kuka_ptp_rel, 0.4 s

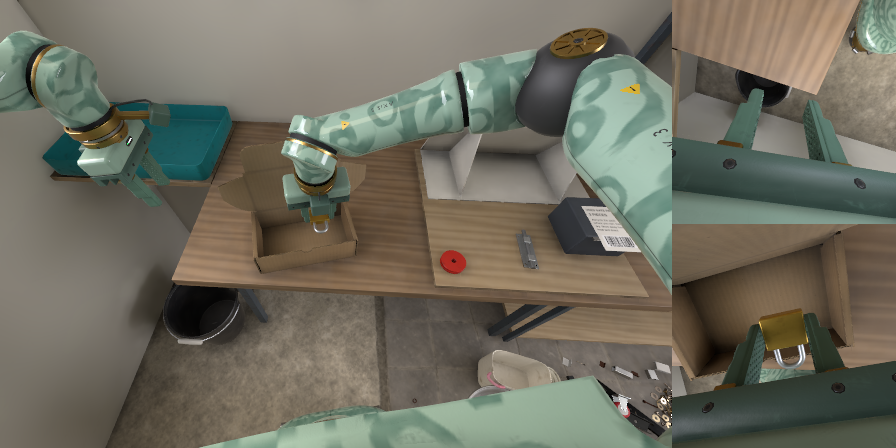R joints 99 11 -114 88 -119 76 -123, 509 -30 114, 17 -1 -99, 4 -100 1, 39. L joints 113 42 -120 88 -95 79 -80, 542 256 199, 1 -10 -100, -99 11 -2, 40. Torso joints 321. Base. Head -9 54. Camera 145 -11 587, 57 -9 -81, -15 -99 0

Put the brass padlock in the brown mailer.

R: PTP_REL {A1 -4.34, A2 -14.06, A3 0.81, A4 -17.84, A5 2.88, A6 0.32, A7 -4.94}
R: GRIP(26.8)
L: PTP_REL {A1 0.00, A2 -0.10, A3 0.01, A4 -0.03, A5 -0.01, A6 0.03, A7 0.06}
